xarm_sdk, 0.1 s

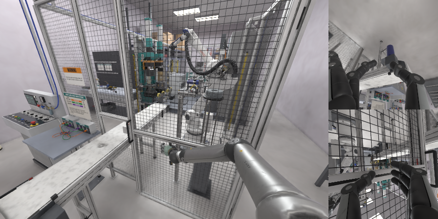R 795 -424 1038, 87 -26 -41, 28 96 0, 36, tips 0 -28 145, 23 26 146, 0 26 146, -23 26 147. L 451 251 1080, 34 0 -94, 0 100 0, 30, tips 0 25 145, 23 -101 131, 0 -23 147, -23 -99 132. Base. Head -28 22. Camera 138 -44 1669, 82 -44 -38, -47 -88 0
right.set_servo_cartesian([794.9, -424.2, 1037.6, -179.6, 65.6, 163.9])
right.set_gripper_position(240)
right.move_thumb(0.0, -27.6, 145.5)
right.move_index(23.0, 25.6, 146.4)
right.move_middle(0.0, 25.6, 146.2)
right.move_ring(-23.0, 25.7, 146.7)
left.set_servo_cartesian([451.1, 251.4, 1080.4, 179.9, 19.6, -179.9])
left.set_gripper_position(199)
left.move_thumb(0.0, 24.6, 144.9)
left.move_index(23.0, -100.9, 130.7)
left.move_middle(0.0, -22.7, 146.7)
left.move_ring(-23.0, -99.4, 132.0)
base.move(0.0, 0.0, 0.0)
head.move(-28.1, 22.1)

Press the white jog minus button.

right.set_servo_cartesian([807.9, -436.5, 1036.7, -179.7, 66.6, 163.6])
right.set_gripper_position(243)
right.move_thumb(0.0, -27.9, 144.7)
right.move_index(23.0, 25.6, 146.3)
right.move_middle(0.0, 25.3, 146.4)
right.move_ring(-23.0, 25.6, 146.8)
left.set_servo_cartesian([450.8, 251.4, 1080.6, 179.8, 19.6, -179.9])
left.move_thumb(0.0, 24.5, 144.9)
left.move_index(23.0, -103.4, 129.1)
left.move_middle(0.0, -22.3, 146.1)
left.move_ring(-23.0, -103.2, 128.3)
base.move(-0.1, 0.1, 0.0)
